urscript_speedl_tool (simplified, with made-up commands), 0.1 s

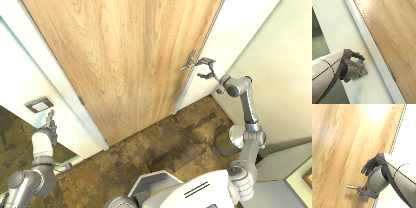R 324 785 631, -57 70 44, -24 -65 72, 43, tips 14 22 134, 25 80 135, 6 81 135, -11 81 131. L -357 754 251, -6 68 73, 29 71 -64, 0, tips 27 -86 102, 31 -119 131, 5 -44 71, -11 -41 63. Camera 1886, 9 89 45, 100 -10 0

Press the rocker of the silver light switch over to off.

right: speedl(in_tool([-0.022, 0.019, 0.139, -0.02, -0.17, -0.42]), a=5)
right: rq_move(150)
right: set_thumb([0.000, 0.000, 0.000])
right: set_index([0.000, 0.000, 0.000])
right: set_middle([0.000, 0.000, 0.000])
right: set_ring([0.000, 0.000, 0.000])
left: speedl(in_tool([-0.128, 0.019, 0.054, 0.27, -0.22, 0.38]), a=5)
left: rq_move(255)
left: set_thumb([0.000, 0.000, 0.000])
left: set_index([0.000, 0.000, 0.000])
left: set_middle([0.000, 0.000, 0.000])
left: set_ring([0.000, 0.000, 0.000])
